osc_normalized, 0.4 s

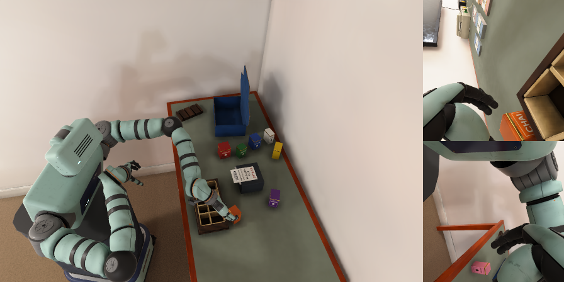R 319 82 987, 45 25 -86, -49 87 0, 70, tips 13 -1 105, 18 81 106, 3 81 105. L 706 48 855, 44 42 -79, -69 72 0, 59, tips 13 -4 105, 20 -76 106, 5 -76 105. Base. Camera 722 -526 1956, -10 65 -75, 99 15 0

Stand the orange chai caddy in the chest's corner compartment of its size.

[0.000, 0.000, 0.000, 0.000, 0.000, 0.000, -0.73, 0.000, 0.000, 0.000, 0.000, 0.000, 0.000, 0.000, 0.000, 0.000, 0.088, 0.074, -0.140, 0.007, 0.002, 0.005, -0.56, -0.002, -0.011, -0.001, 0.000, 0.014, 0.000, 0.000, 0.020, 0.000, 0.000, 0.000, 0.000]
